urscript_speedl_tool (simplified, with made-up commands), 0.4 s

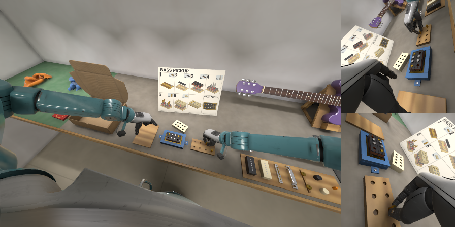R 206 603 285, 0 100 0, -50 0 87, 0, tips 15 37 124, 16 57 126, 6 43 73. L -127 521 327, 0 100 1, -87 0 -49, 68, tips 15 10 124, 15 -103 125, 6 -43 74. Base. Head 16 50. Camera 1455, 0 77 64, 100 0 0

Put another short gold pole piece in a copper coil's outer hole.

right: speedl(in_tool([0.002, 0.001, -0.033, 0.00, 0.00, 0.00]), a=5)
right: rq_move(255)
right: set_thumb([0.001, 0.013, -0.005])
right: set_index([0.002, -0.011, -0.005])
right: set_middle([0.000, 0.000, -0.009])
left: speedl(in_tool([0.000, 0.000, 0.000, 0.00, 0.00, 0.00]), a=5)
left: rq_move(74)
left: set_thumb([0.000, 0.000, 0.000])
left: set_index([0.000, 0.000, 0.000])
left: set_middle([0.000, 0.000, 0.000])
set_base([0.000, 0.000, 0.000])
set_head([0.00, 0.00])
